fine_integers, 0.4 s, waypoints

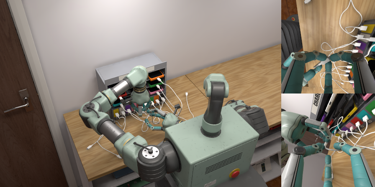R 445 31 153, 83 56 -6, -5 -3 -100, 36, tips 0 -26 147, 22 13 147, -23 13 147. L 487 61 152, -1 0 -100, 82 57 0, 11, tips 0 14 131, 13 -6 132, -11 -5 132. Base. Camera -544 495 1253, 69 -30 -66, -42 -91 -3
44462,3121,15281,-14862,7913,-7479,3602,0,-2586,14651,2246,1265,14664,-2281,1327,14656,48694,6062,15160,-14547,-27767,-2,1104,0,1426,13115,1251,-607,13221,-1123,-524,13230,0,0,0

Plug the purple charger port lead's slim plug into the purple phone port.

46998,5037,15405,-15516,8346,-7524,2252,0,-1826,14651,1573,913,14669,-1695,950,14660,48647,6151,15152,-14503,-27854,7,18,0,1227,13006,258,-377,12620,-36,-409,12628,-35,-1,-1
